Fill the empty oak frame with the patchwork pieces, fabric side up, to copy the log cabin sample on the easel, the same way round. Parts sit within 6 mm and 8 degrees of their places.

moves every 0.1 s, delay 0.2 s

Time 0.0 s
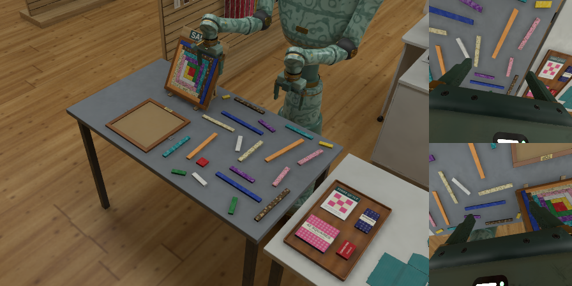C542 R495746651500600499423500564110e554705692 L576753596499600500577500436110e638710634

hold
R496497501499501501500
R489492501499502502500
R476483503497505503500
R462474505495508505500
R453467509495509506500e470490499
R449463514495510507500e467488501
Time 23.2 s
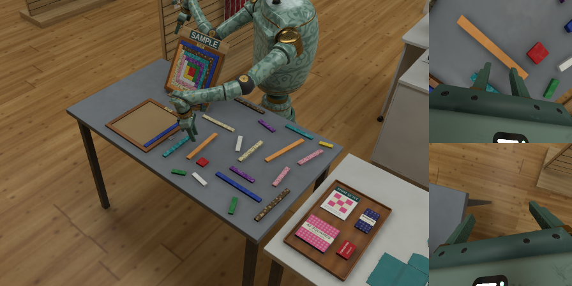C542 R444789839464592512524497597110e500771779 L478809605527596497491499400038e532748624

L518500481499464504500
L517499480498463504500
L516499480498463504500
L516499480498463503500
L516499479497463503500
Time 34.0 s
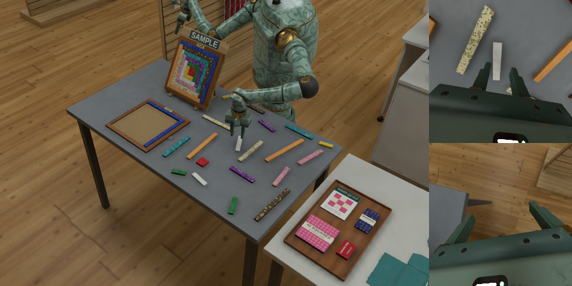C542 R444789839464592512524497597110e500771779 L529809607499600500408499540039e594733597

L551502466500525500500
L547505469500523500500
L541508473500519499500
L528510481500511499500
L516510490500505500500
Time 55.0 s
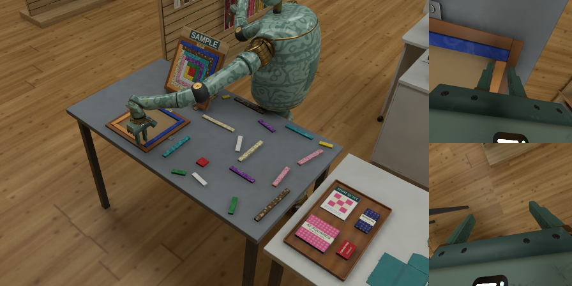C542 R532789870478592531577497563110e541771788 L414818611500600500435500424030e485749610

L539479465500491499500
L546487461500487498500
L549493460499484497500
L551497461499483496500
L552499461500483496500
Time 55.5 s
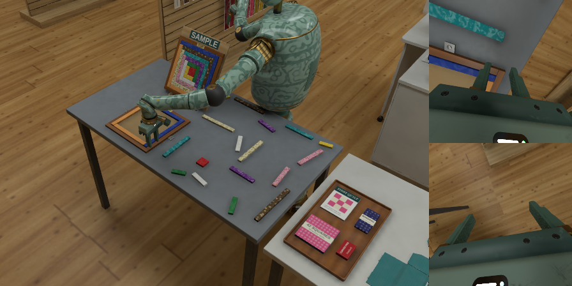C542 R532789869478592531577497563110e541771788 L432810595501600498448499414039e499739591

L552499462500483497500
L553499463499483497500e529467488
L555499463499483497500e529470491
L555499465500483497500e525471495
L555499466500483496500e522476497
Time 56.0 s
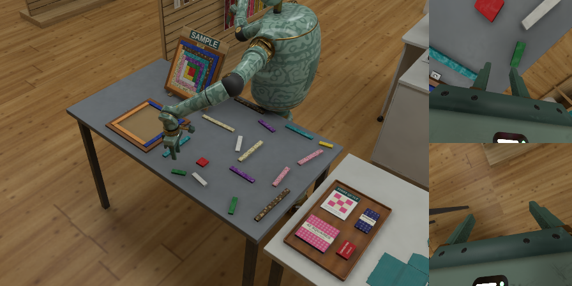C542 R532789870478592531578497563110e541771788 L460809575507600497478499403039e517719580

L555499468501483496500e522480498
L556499469501483497500
L556499470500483497500
L556499472500484497500
L557499473501484497500
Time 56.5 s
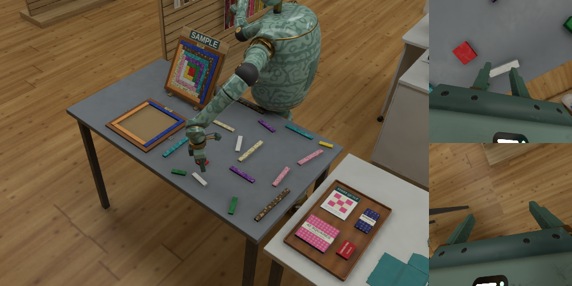C542 R532789870478592531577497563110e541771788 L490809556513599501510500401039e530706578

L558499473501484497500
L558499474501483497500e533506495
L558499477501483497500e542512495
L559500478501484497500e543515497
L560500479501484497500e542517499
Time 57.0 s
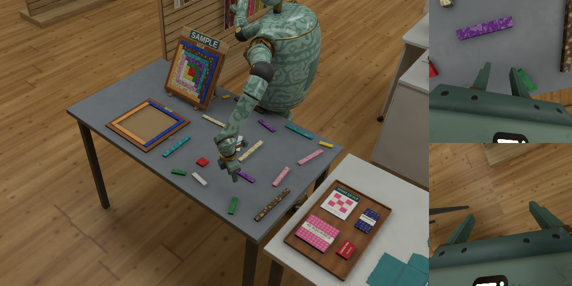C542 R532789869478592531577497563110e541771788 L525809541517598509544500410039e549705576

L559500480502484497500e537519501
L559501481502484497500e534523502
L555504484501486498500e531527502
L549508487501489498500e526529504
L534510491e516525503
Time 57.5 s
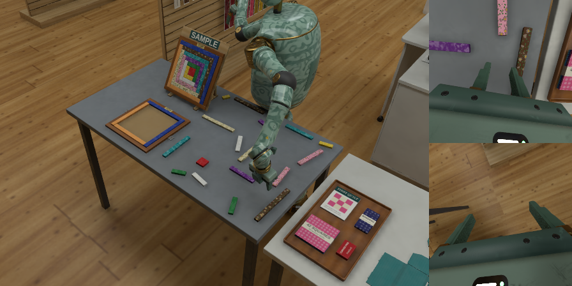C542 R532789870478592531577497563110e541771788 L554810531517597517567501426039e566714577

L519509494500498499500e507517502
L507505497
hold
hold
hold
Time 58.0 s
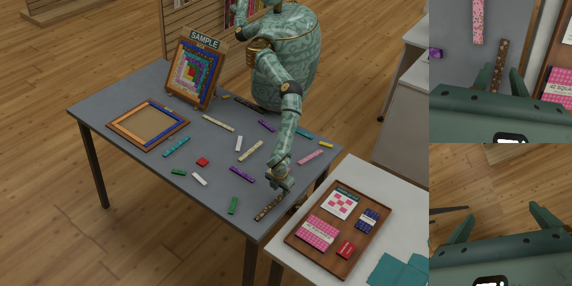C542 R532789870478592531578497563110e541771788 L567815528517597519573501431039e574726578

hold
hold
L499500499
hold
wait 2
L500504500
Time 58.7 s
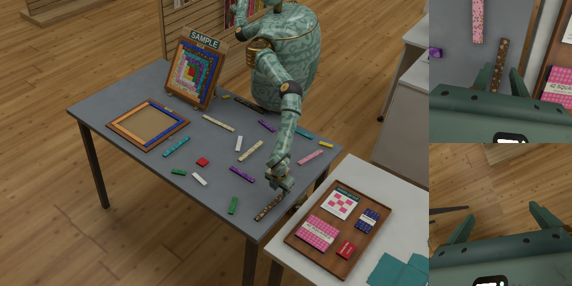C542 R532789870478592531577497563110e541771788 L567814527517597519572501431039e574726578

L500510500
L500514500
L500515500
L501513500e501515501
L501510500e503515502
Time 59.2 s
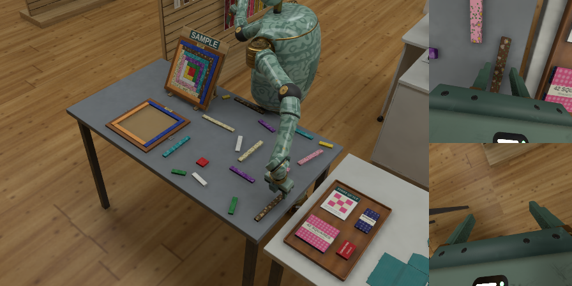C542 R532789869478592531577497563110e541771788 L567819527517597519572501431039e573729578

L501506500
L500503500
L500501500
hold
L500500500500500500473
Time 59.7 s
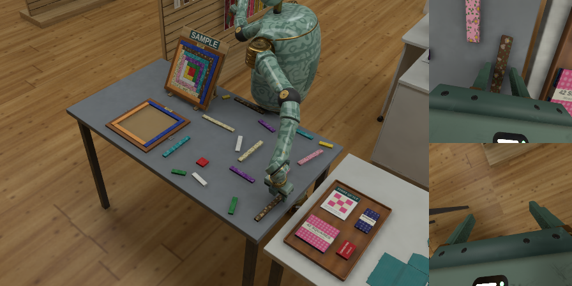C542 R532789870478592531578497563110e541771788 L567823527517597519573501431039e573735578

hold
hold
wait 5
L501500501
hold
hold
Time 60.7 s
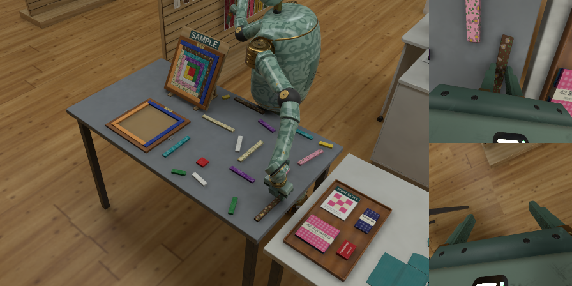C542 R532789870478592531577497563110e541771788 L567823527517597519573501431020e573735578

hold
L500492500
L498483501
L490475506
L478471512
L463476521500500500500
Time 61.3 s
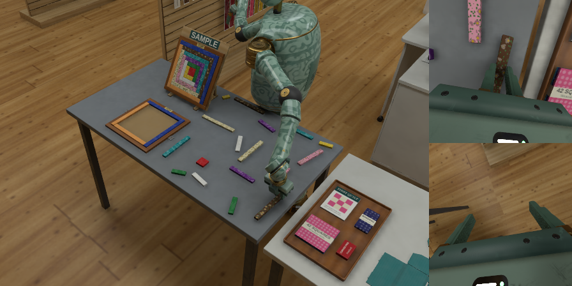C542 R532789869478592531577497563110e541771788 L567820527518597519572500431020e575731578

L451484528
L446492532500499501500
L446497533
L447499535
L447500536
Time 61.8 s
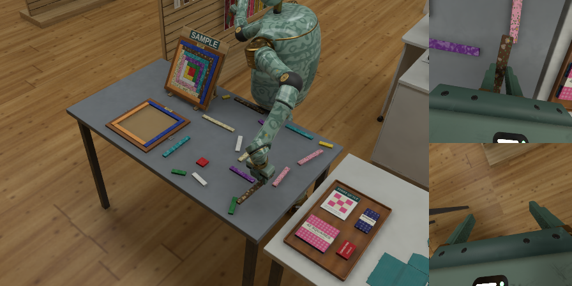C542 R532789870478592531578497563110e541771788 L546809539518597518573499431020e572715578

L448501537e474494496
L449500538500499501500e474497496
L450500539e473497497
L451500539e470500497
L451500541e469503498
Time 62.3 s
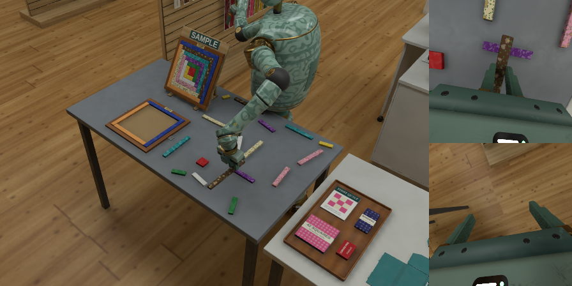C542 R532789870478592531578497563110e541771788 L517809559517597518573500432020e558710576

L453500542500499501500e468505499
L454500543e469509500
L455499543
L456500544
L457500546500500501500
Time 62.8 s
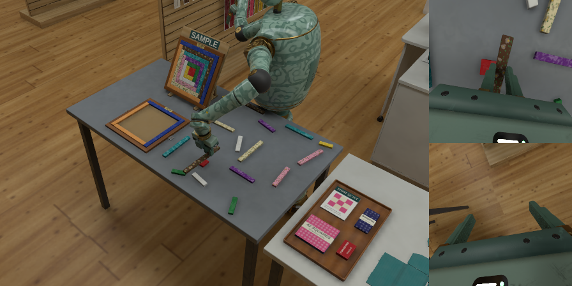C542 R532789870478592531578497563110e541771788 L489809585516597518574500433020e536713575

L458500547
L459499547500499501500
L460499548
L461500549
L462501550
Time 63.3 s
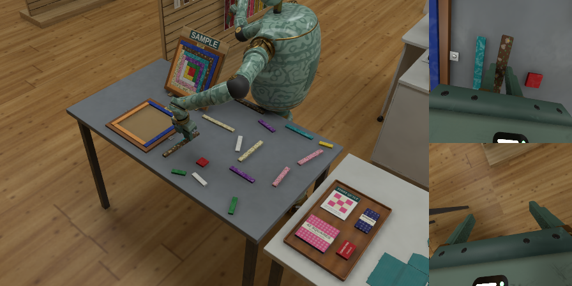C542 R532789870478592531578497563110e541771788 L465809610515597518575500434020e516724580

L463503550499499501500
L467506547
L472509541e468518528
L481510528
L490509515
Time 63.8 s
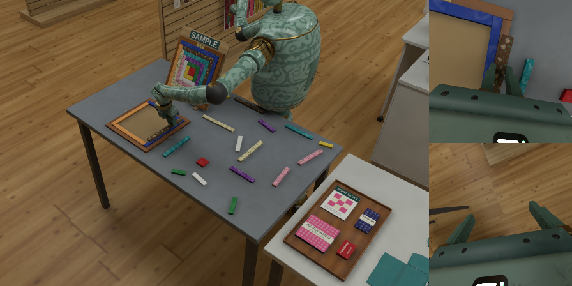C542 R532789870478592531578497563110e541771788 L446811637515597517576500434020e496738594

L497506506
hold
hold
L501500499
L501501499
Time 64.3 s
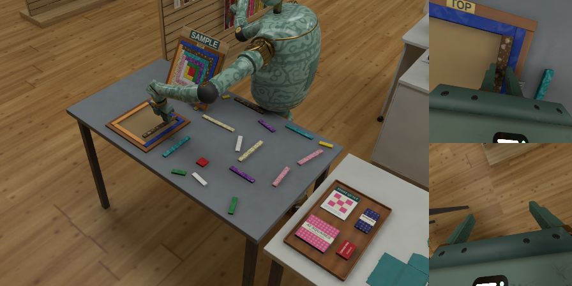C542 R532789870478592531577497563110e541771788 L441814643514597517576500434020e493740597

L500506499
L500511499
L500510499
L501506500
L502502502
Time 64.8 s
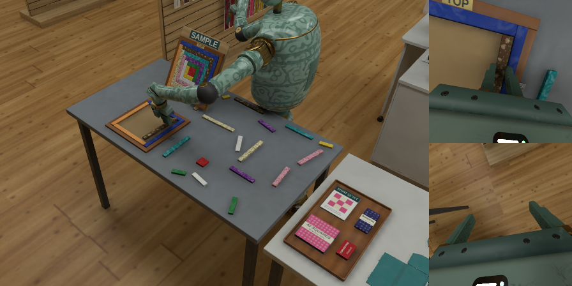C542 R532789870478592531577497563110e541771788 L441818643515597517575500434020e492741598

L503500503
L502501502501500500500
L501502500502499499500
L502502498502500498500
L503502496501500499500
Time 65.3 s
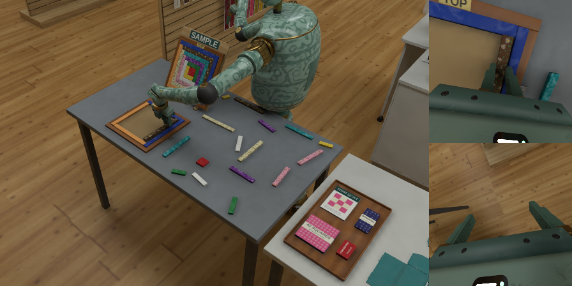C542 R532789870478592531577497563110e541771788 L442820643515597519576501435020e492742598

hold
L500500499500500500510
L500500499500500499509
L500500499
hold
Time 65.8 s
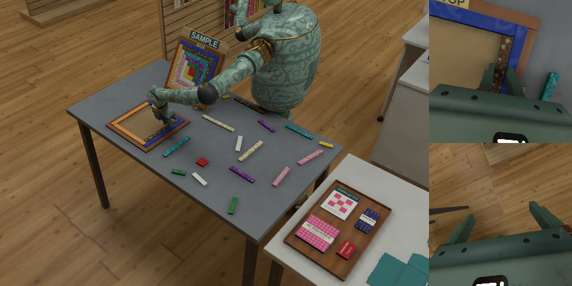C542 R532789870478592531578497563110e541771788 L442820643516597520576501435030e493742598

hold
hold
L500493500
L502485500500501501500
L508473499498506502500
L516463497496511504500
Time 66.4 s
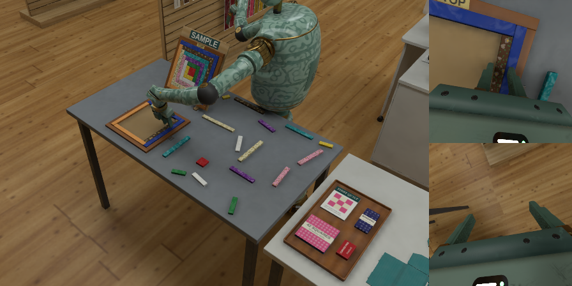C542 R532789870478592531577497563110e541771788 L442818643516597520576500435029e493742598

L527460493495516506500
L538463491494520506500
L547471489494521507500
L550479488495520507500
L549486489496519506500
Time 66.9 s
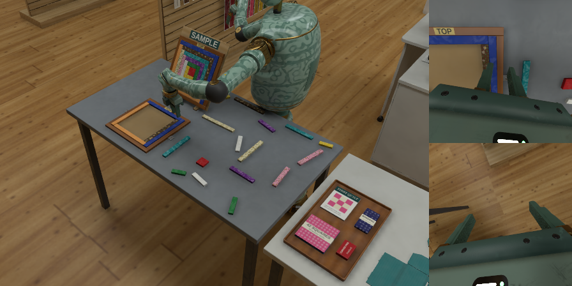C542 R532789870478592531578497563110e541771788 L456800639510599507555501417029e502732588

L543491490497516506500
L532496493499510504500
L520499496500505501500
L510500498
L503500499500501499500
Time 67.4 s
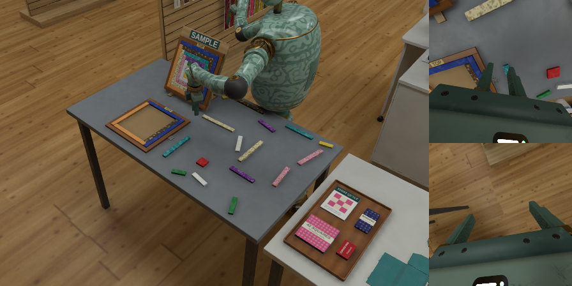C542 R532789870478592531578497563110e541771788 L479794634499600501530501405029e522721578

hold
hold
hold
B498497499
B494491499
B489484500
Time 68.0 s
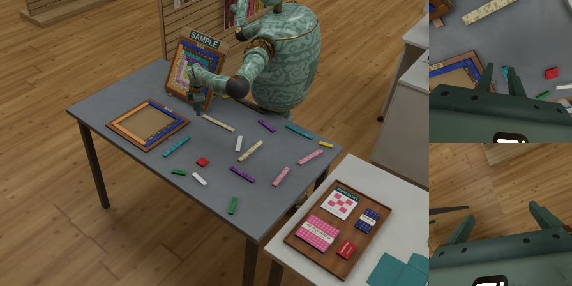C542 R532789870478592531577497563110e541771788 L479794634500600501529501404029e522720578

B485478500
B481473500
L501499500 B478468500
B475464500
B473461499
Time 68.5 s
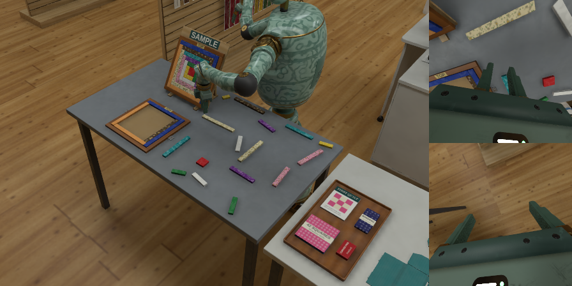C542 R542789875478592531578497563110e551771794 L489794640500600501529501404029e532720584

B472459499
B471458500
B471458500
B473460500
B474462499
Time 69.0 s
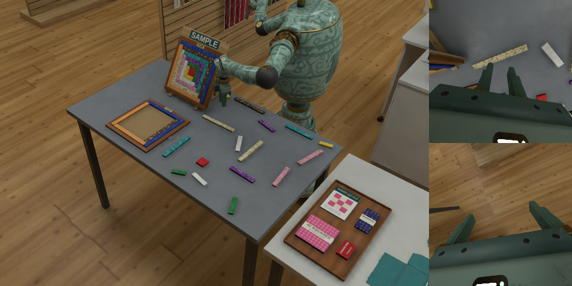C542 R565789888478592531578497563110e574771807 L512794653500600501529501404029e555720597

B476466499
B480470500
B484475500
B487482500
B491488500
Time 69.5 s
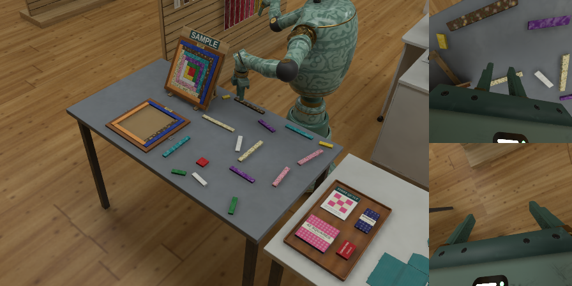C542 R587789901478592531578497563110e595771819 L533794665499600501529501404029e575720609

L499500499500500500500 B496494500
hold
L499501500
hold
hold
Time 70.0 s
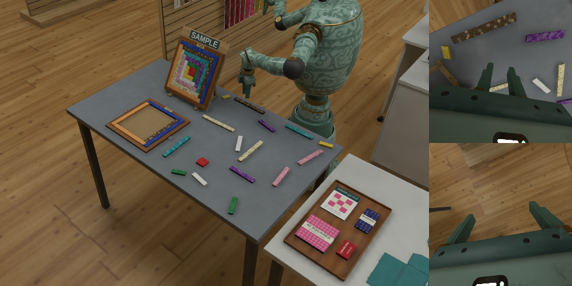C542 R592789904478592531578497563110e601771822 L539794669499600500529501404029e581720612

hold
hold
L498500506500502500500
L496500515500506499500
L496502525501515496500
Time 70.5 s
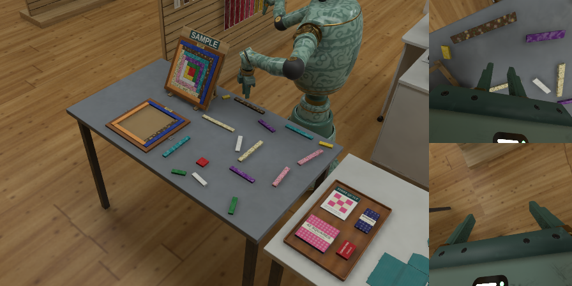C542 R592789904478592531578497563110e601771822 L539794669500600500529501404029e580721613

L498505531501524493509
L507509529500529492500
L518512523500531493500
L528517511499533492500
L532522499498534492500
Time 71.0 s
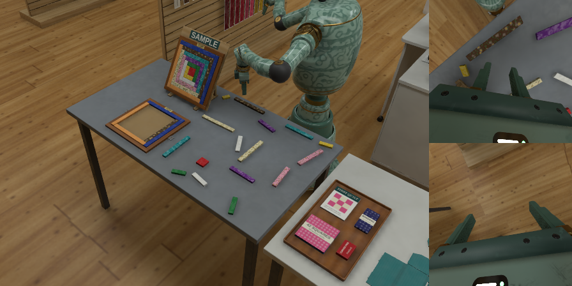C542 R592789904478592531578497563110e601771822 L539797683510600499490500401038e565730620

L526527494497532493500
L518527494496528494500
L510522496497519496500
L504516498498510498500
L502508499
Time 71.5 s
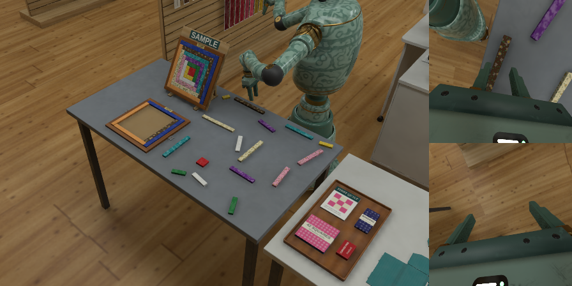C542 R592789904478592531578497563110e601771822 L552809683518597487440500420038e561736623

L501502500500501500500
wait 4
L501499500
hold
hold
L501505500
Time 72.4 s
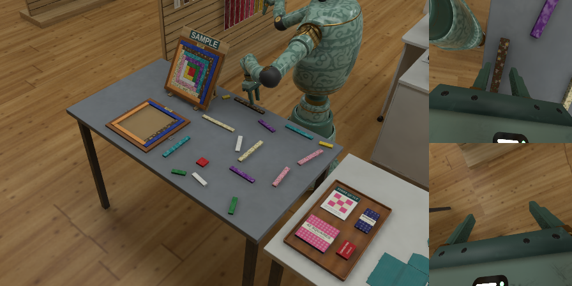C542 R592789904478592531578497563110e601771822 L553814682519597483432500426038e560738624

L501510500
L500514499
L500515499
L501513500
L501510500
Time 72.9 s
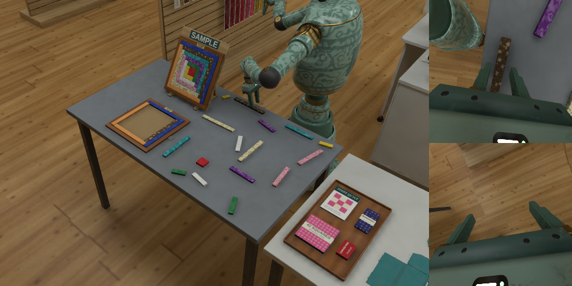C542 R592789904478592531578497563110e601771822 L553819682519597483432500426038e559740625

L500506500
L500502500
hold
hold
L501500500500500500473
hold
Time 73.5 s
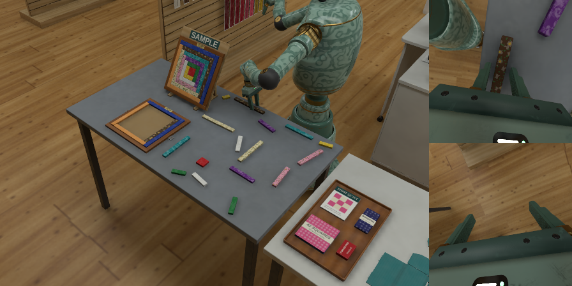C542 R592789904478592531578497563110e601771822 L553823682519597483432500426038e559742626

L500500500
hold
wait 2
L500492500
L500483498500499500500
L496473491501497501500
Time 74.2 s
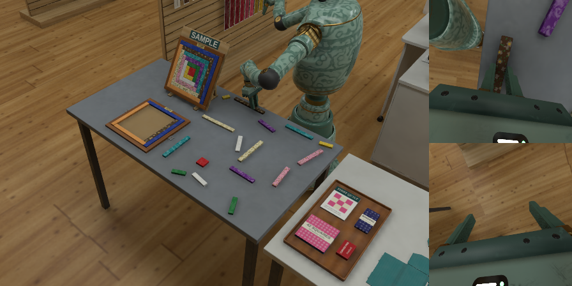C542 R592789904478592531578497563110e601771822 L553823682519597483432500426020e559742626

L491466481502494502500
L482468468503489504500
L472475459504484505500
L461483458504483506500
L453489462503483507500e518489491
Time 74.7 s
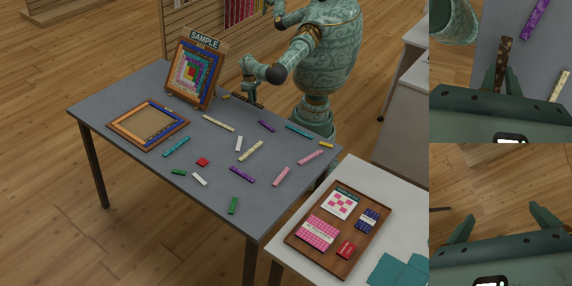C542 R592789904478592531578497563110e601771822 L549809674516598488440500420020e568730618

L446494471503483507500
L441497480502483508500
L442499490501484508500
L447500499501485508500
L461500503501490506500
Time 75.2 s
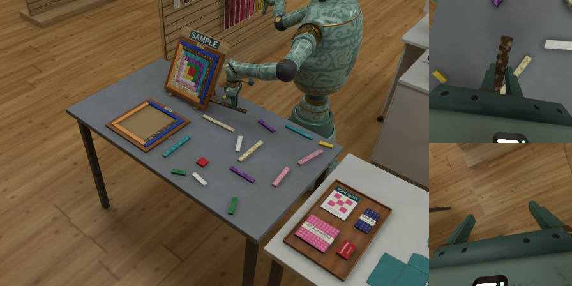C542 R592789904478592531578497563110e601771822 L522803656507600499469501405020e573725615

L476500504500496503500
L489499503
hold
hold
hold
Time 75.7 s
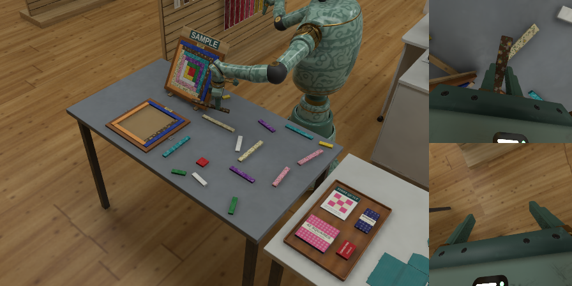C542 R592789904478592531578497563110e601771822 L504803656500600500484500401020e565731620

hold
L501500500
hold
L501501500
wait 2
L501499500
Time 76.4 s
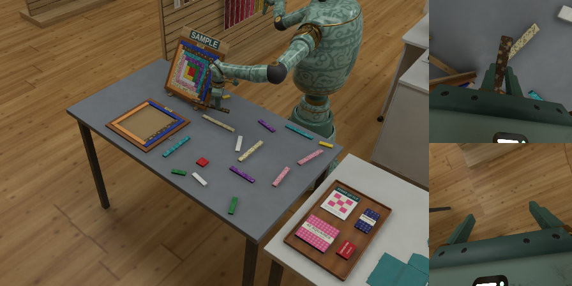C542 R592789904478592531578497563110e601771822 L504803656500600500484500401020e565731620

hold
B501501500
B503503500
B507507500
B511511500
B515515500
B518518500
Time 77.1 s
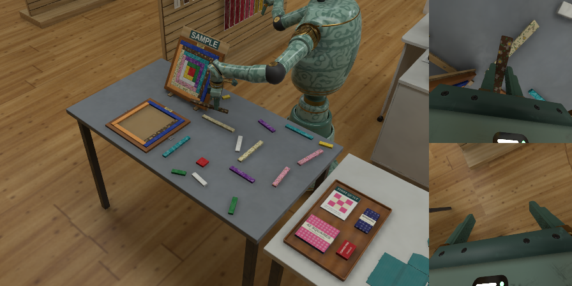C542 R590789903478592531578497563110e599771821 L501803656499600500484500401020e563731619

B521520500
B524522500
B526525500
B527526500
L500500499 B527527500
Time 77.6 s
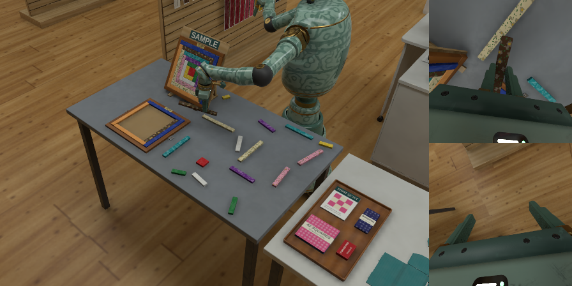C542 R575789898478592531578497563110e585771817 L486803651499600500484500401020e549731615

B527527500
B528527500
B527526500
B525525500
B522522500
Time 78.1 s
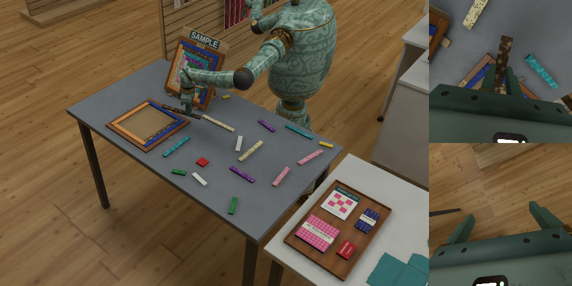C542 R552789891478592531578497563110e561771809 L464803643500600500484500401020e525731607

B520520500
B518517500
B514513500
B510510500
B507507500
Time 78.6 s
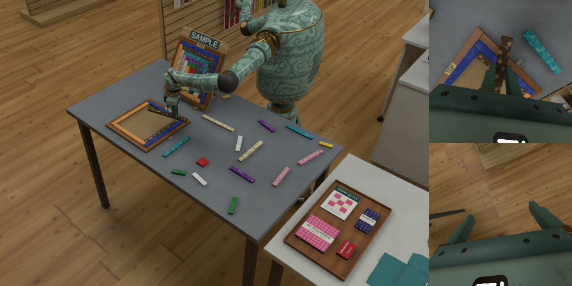C542 R539789886478592531578497563110e549771805 L451803639500600500484500401020e513731603

hold
hold
hold
hold
hold
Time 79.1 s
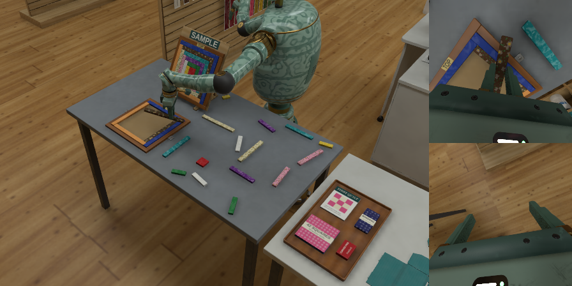C542 R536789885478592531578497563110e545771803 L448803638500600500484500401020e509731601

L498500505500501500500
L495499512500504499500
L490501522499510496500
L486503531498517493500
L483507538497522492500
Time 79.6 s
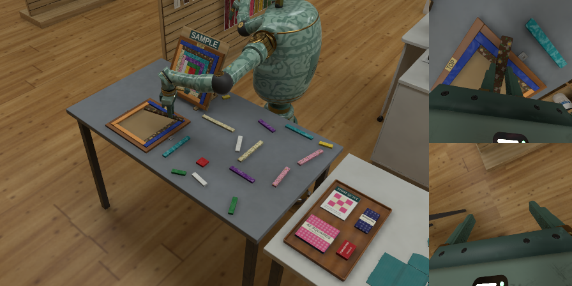C542 R537789885478592531578497563110e545771804 L447803641501600500479500402020e507732603

L482512540496524492500
L484516536495522493500
L488519528495520494500
L493517516497513497500
L497513507498507499500
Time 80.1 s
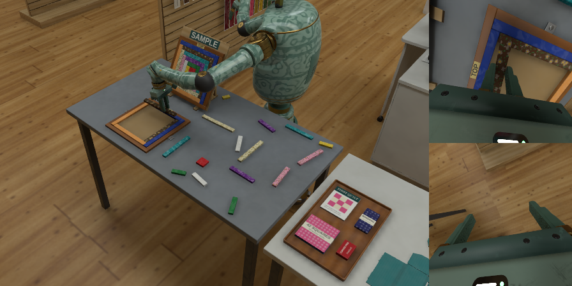C542 R536789885478592531578497563110e545771803 L438810661515598490442500418020e489743622

hold
L500502500
hold
hold
hold
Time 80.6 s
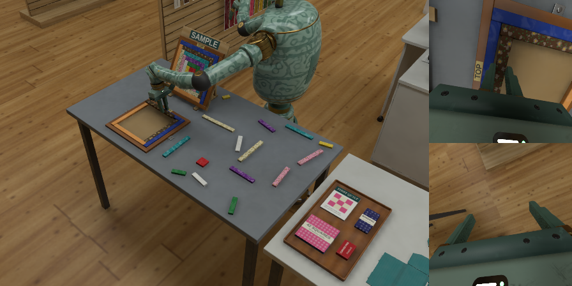C542 R536789885478592531578497563110e545771804 L436814664516598486434500425020e485747630

hold
L500499499
L499498499
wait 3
L502506500
L502512500500501500500
